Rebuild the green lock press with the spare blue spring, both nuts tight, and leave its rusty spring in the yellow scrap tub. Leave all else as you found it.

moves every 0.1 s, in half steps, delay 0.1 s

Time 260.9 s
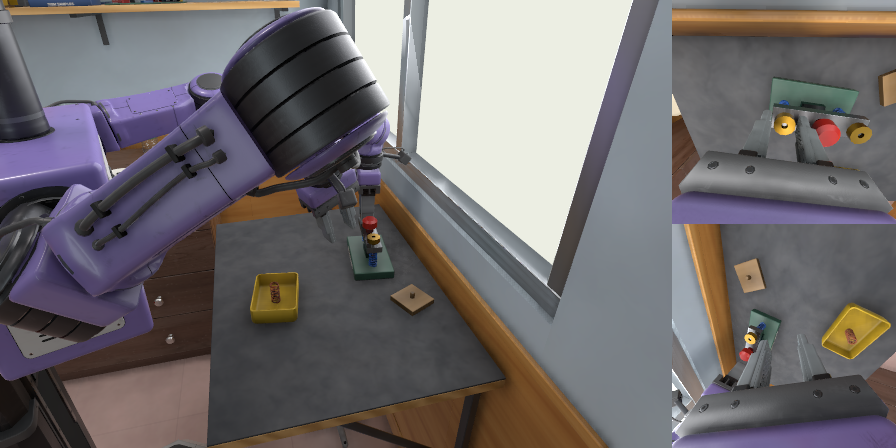C530 R501601411519595525422530445038e496520319 L517621461500600500523500403035e434551468

L500500500500374500500
L500498500500374500500
L500500500501374501500
L500498500501374501500e504484486
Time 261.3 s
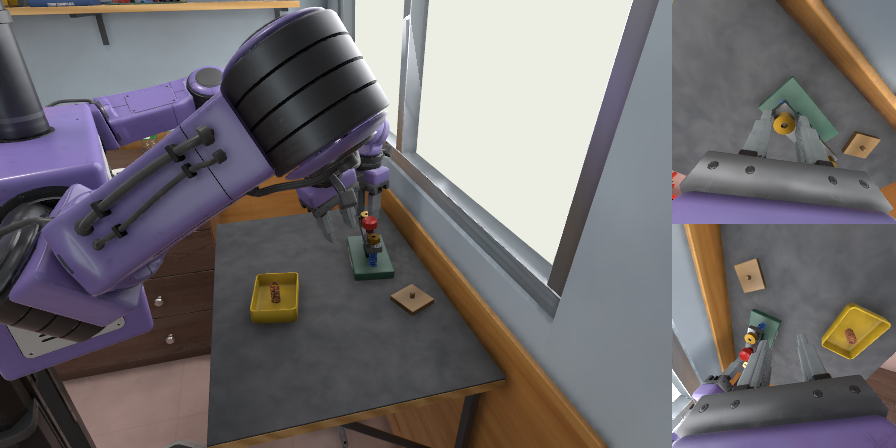C530 R501601411519595525422530445038e496520319 L517622461500600500575500434035e435549467

L500500500500374500500
L500500500500396500500
L499500501500432500500
L500500500
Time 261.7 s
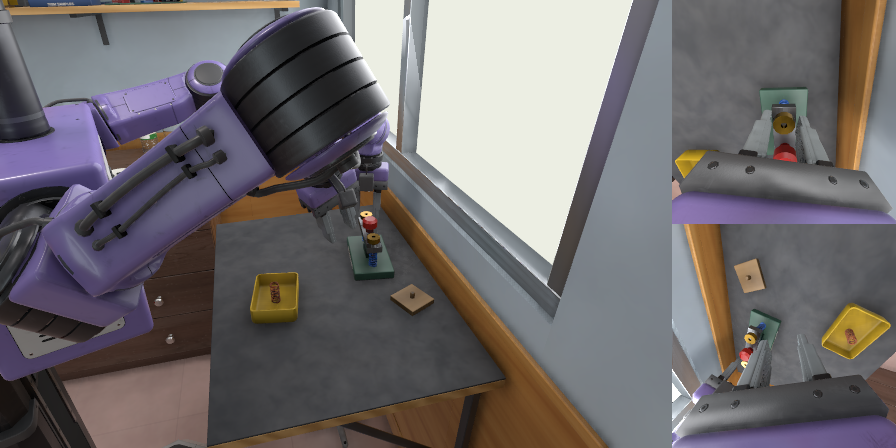C530 R501601411519595525422530445038e496520319 L517621461500600500600500496035e435546465

hold
L500500500500498500480
hold
hold
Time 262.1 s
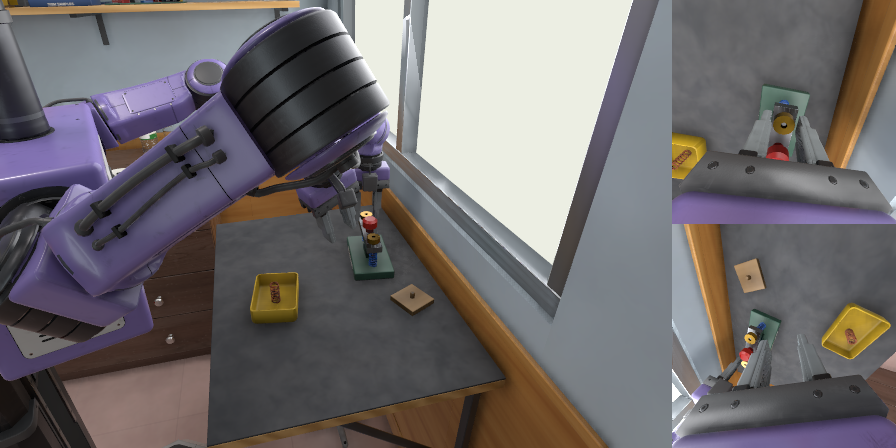C530 R501601411519595525422530445038e496520319 L517621461500600500600500510026e436545464

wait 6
L499502501
hold
hold
L499502501500540500500
L500502500500580500500
L500502500500614500500
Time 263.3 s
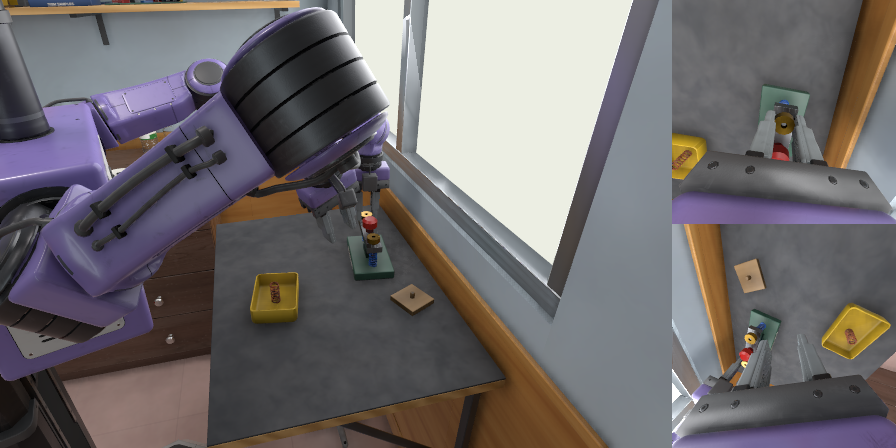C530 R501601411519595525422530445038e496520319 L517621461500600500600500501026e435546465

L500502500500626500500e495524515
L500502500500632500500
L499502501500632500500
L499502501500632500500
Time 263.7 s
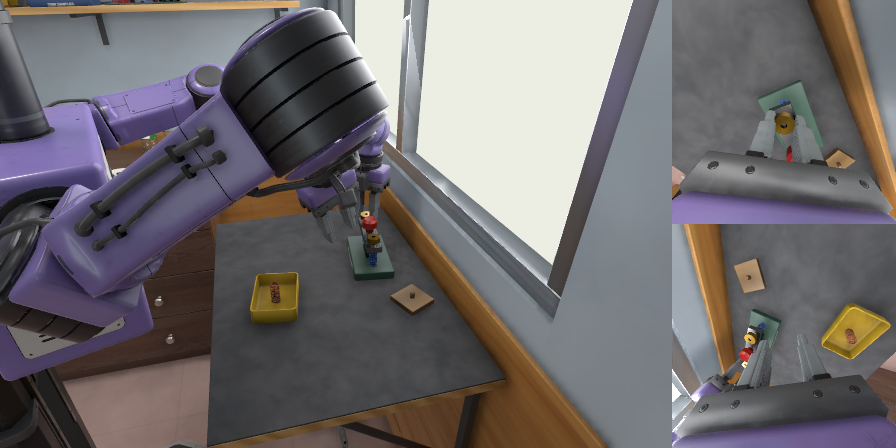C530 R501601411519595525422530445038e496520319 L517621461500600500578500438026e435549467

L499502501500630500500
L499502501500616500500
L499502501500600500500e498520510
L499502501500582500500
